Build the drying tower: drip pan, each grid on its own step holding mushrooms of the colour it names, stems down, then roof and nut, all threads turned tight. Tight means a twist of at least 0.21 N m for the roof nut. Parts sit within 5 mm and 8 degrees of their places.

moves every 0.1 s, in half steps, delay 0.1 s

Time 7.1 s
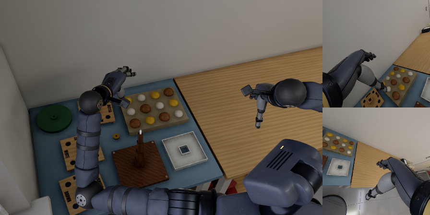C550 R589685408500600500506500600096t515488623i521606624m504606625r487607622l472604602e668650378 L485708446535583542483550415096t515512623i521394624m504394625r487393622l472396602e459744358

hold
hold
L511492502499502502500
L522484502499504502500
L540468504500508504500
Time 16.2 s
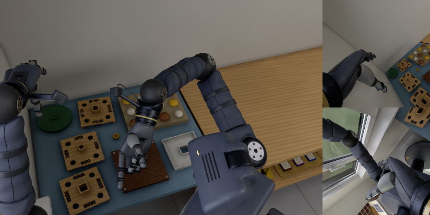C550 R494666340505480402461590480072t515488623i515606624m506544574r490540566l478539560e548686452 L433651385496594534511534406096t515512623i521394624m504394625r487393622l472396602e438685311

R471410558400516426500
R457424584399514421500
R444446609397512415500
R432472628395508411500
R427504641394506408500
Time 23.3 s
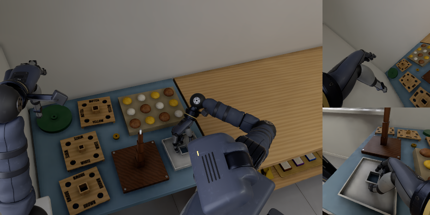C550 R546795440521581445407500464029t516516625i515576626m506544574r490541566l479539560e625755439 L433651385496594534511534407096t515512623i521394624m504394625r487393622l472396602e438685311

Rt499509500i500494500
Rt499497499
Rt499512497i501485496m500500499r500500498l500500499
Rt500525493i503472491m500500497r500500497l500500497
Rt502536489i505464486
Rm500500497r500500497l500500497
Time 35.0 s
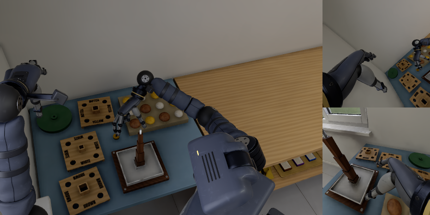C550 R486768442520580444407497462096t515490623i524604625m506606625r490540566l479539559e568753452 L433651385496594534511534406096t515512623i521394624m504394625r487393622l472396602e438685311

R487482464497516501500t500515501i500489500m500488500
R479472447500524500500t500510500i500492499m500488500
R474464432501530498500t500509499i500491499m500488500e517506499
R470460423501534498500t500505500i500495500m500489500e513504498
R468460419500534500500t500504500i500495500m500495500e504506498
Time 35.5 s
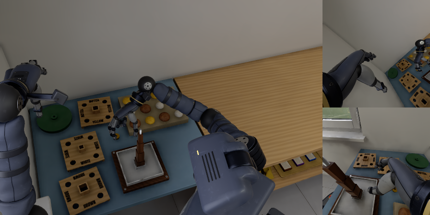C550 R480760427507580441401498485061t515509624i523587625m506585625r490540566l479539559e571755451 L433651385496594533511534406096t515512623i521394624m504394625r487393622l472396602e438685311

R469460417498534499500t500503500
R468458419498536499500t500511499i500495500m500497499r500500498l500501499
R468458419500536500500t500501500i500499500m500498500r500499500l501500500
R468458419500536500500i500498500m500499500r500500501
R469458417498536499500r500500501l500500501
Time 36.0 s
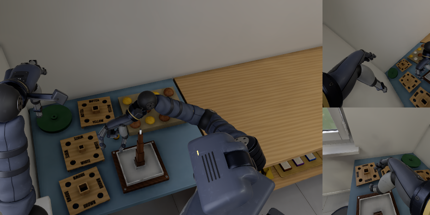C550 R470749404488580442402498518054t515514624i523583625m506582625r490540566l479539559e564755450 L433651385496594533511534406096t515512623i521394624m504394625r487393622l472396602e438685311

R468460419498536499500
R468466423500536500500t500499500
R467486435500536500500
R468510449498534499500
R469542471498534499500
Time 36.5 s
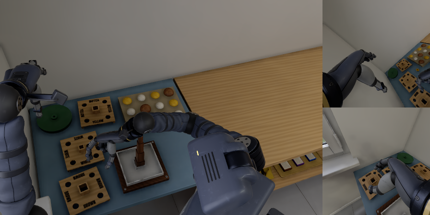C550 R460743386470580448413499549055t515512624i523582625m506582625r490540566l478539560e545754442 L433651385496594534511534406096t515512623i521394624m504394625r487393622l472396602e438685311

R469568490501536498500
R468582499501536498500
R467588500500536500500
R466592502500536500500
R468590502500534500500
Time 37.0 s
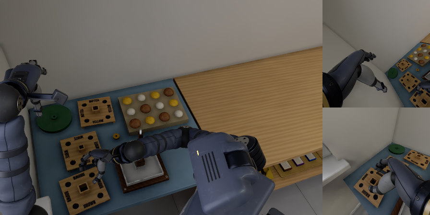C550 R450765385455580461435500576055t515512624i523582625m506582625r490540566l478539560e544766430 L433651385496594533511534406096t515512623i521394624m504394625r487393622l472396602e438685311

R471580501501532498500e497530460
R476568501501528498500
R483548501502520501500
R490530501502512501500
R494512501
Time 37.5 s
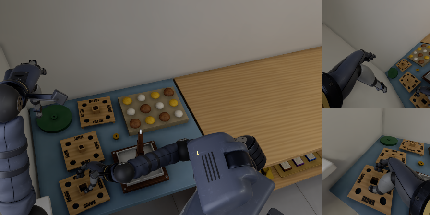C550 R444781386448581472453499588055t515512624i523582625m506582625r490540566l478539560e543772421 L433651385496594534511534406096t515512623i521394624m504394625r487393622l472396602e438685311

hold
hold
R502510501
R500520500
R500530500
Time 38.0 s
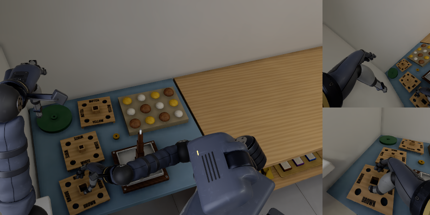C550 R444784386448581473453499588055t515512624i523582625m506582625r490540566l478539560e544773421 L433651385496594534511534406096t515512623i521394624m504394625r487393622l472396602e438685311

R500534500
R502530501
R502522501e506502501
R500514500
R500508500
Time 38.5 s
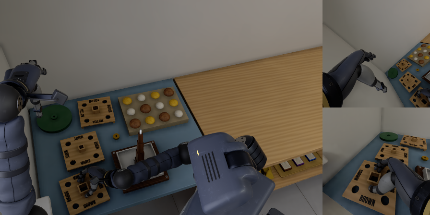C550 R444791386448581473453499588055t515512624i523582625m506582625r490540566l478539560e546774420 L433651385496594534511534406096t515512623i521394624m504394625r487393622l472396602e438685311

R501506498498500499500
Rm500501501
hold
Rt500504500i500496500m500496501
Rt500512500i500488500m499488501
Rt500512500i500488500m499488500
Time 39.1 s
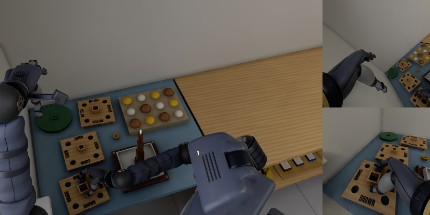C550 R444791386447581473453499588047t515516625i524577625m507579626r490540566l478539560e546774420 L433651385496594534511534406096t515512623i521394624m504394625r487393622l472396602e438685311

Rt500511500i500489500m499487500
Rt501511498i500498499m499496498r500500499l501500499
Rt502523494i499493498m499494497r500500497l501500497
Rt503534488i498487495m499490495
Rt503530490i498485496m499488496r500500497l501500497
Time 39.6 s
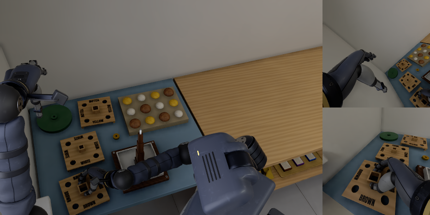C550 R444791386448581472453500588034t515523624i523571625m506572624r490540564l479539557e546774420 L433651385496594534511534406096t515512623i521394624m504394625r487393622l472396602e438685311

Rt503533488i498480494m499484495r500500497
Rr500500497l500500498
Rr500500497l500500498
hold
R499500502r500501497l500501498
R501492503
R502480501
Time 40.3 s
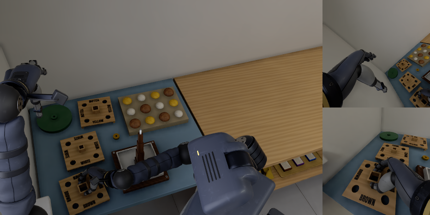C550 R444790386448581472453500588033t514523624i523571625m506571624r490540558l479540553e546774420 L433651385496594534511534406096t515512623i521394624m504394625r487393622l472396602e438685311

R504466498500498500500t503525492i498484496m500488497r500501498l500501498
R515454495500492500500t502522494i499486497m500490498
R529448492500486500500t502524493i499485497m500489497r499501499e505486526
R548444487500478500500t503527492i499484496m499487496r499502499l500501499e516484538
R563444482500470500500t503529490i498483495m499486495e527486543
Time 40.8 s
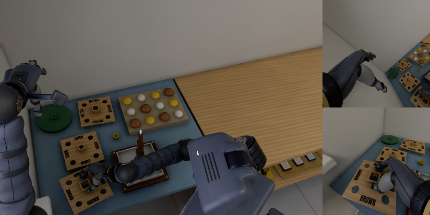C550 R451778384451581467444500583033t514522624i524570625m507571625r490542556l478542551e547771426 L433651385496594534511534406096t515512623i521394624m504394625r487393622l472396602e438685311

R570442482500466500500t504530490i498483495e531482545
R568436486500464500500e529476548
R559430492500462500500e523468550
R551424501500462500500e518460551
R542416512498462499500e512450552
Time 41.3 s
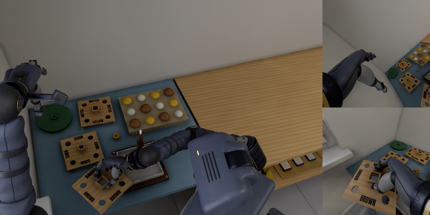C550 R468760381464581453420499560033t514523624i524570625m507571625r490543555l478542550e554764438 L433651385496594534511534407096t515512623i521394624m504394625r487393622l472396602e438685311

R535410519498462499500
R530406523500462500500
R528406522500462500500
R530406521500462500500t504529491
R531408522498464499500
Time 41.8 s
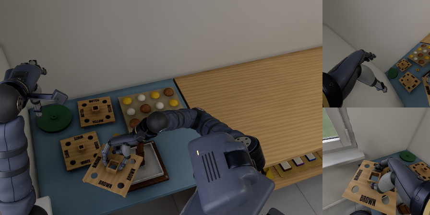C550 R478736386483581444404500528033t514523624i524570625m507571625r490543555l478542550e555748450 L433651385496594534511534406096t515512623i521394624m504394625r487393622l472396602e438685311

R531412526497464501500
R531422533499462502500
R531442548500462500500
R533462561498464499500t504528491m499488496
R535482576498464499500
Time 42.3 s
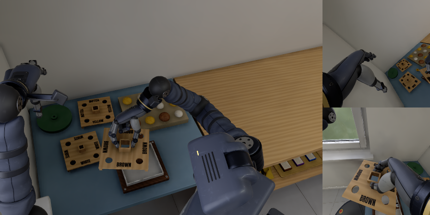C550 R488718397503581441400500494033t514522624i524570625m506571625r490543555l478542550e557739455 L433651385496594534511534407096t515512623i521394624m504394625r487393622l472396602e438685311

R535496583500464500500
R533502579500466500500
R528504569500472500500
R520502548500480500500
R512500526500488500500
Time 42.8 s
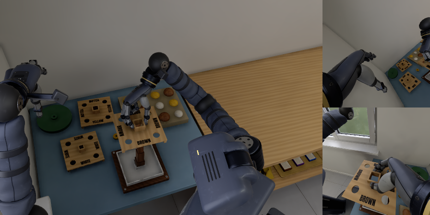C550 R496717416519580444406499466033t514522624i524570625m506571625r490543555l478542550e563738457 L433651385496594534511534406096t515512623i521394624m504394625r487393622l472396602e438685311

R507500511
R502500504501498498500
hold
hold
R498504499502502501500
